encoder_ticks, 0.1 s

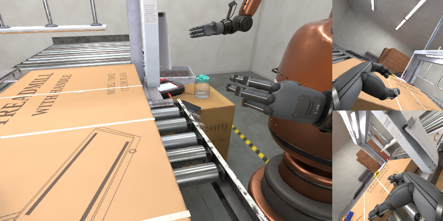R joints 24 55 1 110 -76 -62 105, 517 -101 1087, 9 100 2, 96 -8 -26, 81, tips 13 -10 103, 18 89 104, 3 90 105, -11 90 102. L joints 102 60 9 132 92 92 -134, 230 389 1045, 91 -40 -4, -40 -89 -23, 37, tips 13 -14 105, 20 -63 105, 5 -65 105, -9 -34 56. Torso joints 277. Camera 171 733 1161, 47 -75 -46, -85 -53 -1
2319,2669,2058,3299,1189,1348,3240,81,13,-10,103,18,89,104,3,90,105,-11,90,102,3207,2729,2148,3549,3092,3099,528,37,13,-14,105,20,-63,105,5,-65,105,-9,-34,56,277

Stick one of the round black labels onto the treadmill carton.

2319,2669,2058,3299,1189,1348,3240,81,13,-10,103,18,89,104,3,90,105,-11,90,102,3166,2728,2130,3526,3077,3045,598,34,13,-15,105,20,-62,105,5,-63,105,-9,-34,55,277
